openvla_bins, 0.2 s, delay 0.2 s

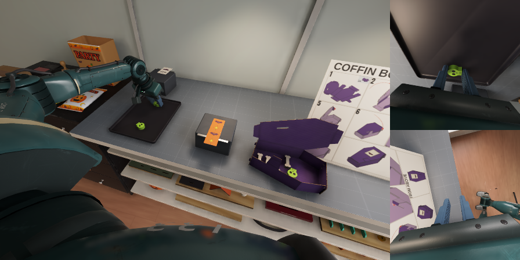R 527 97 316, 15 79 60, -31 61 -73, 24. L -172 -123 758, 17 43 89, -89 -31 32, 33. Base. Head 31 45. Camera 1304, 0 -71 -70

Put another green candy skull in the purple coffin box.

128 128 128 128 128 128 56 139 118 92 128 128 128 62 128 128 128 128 128
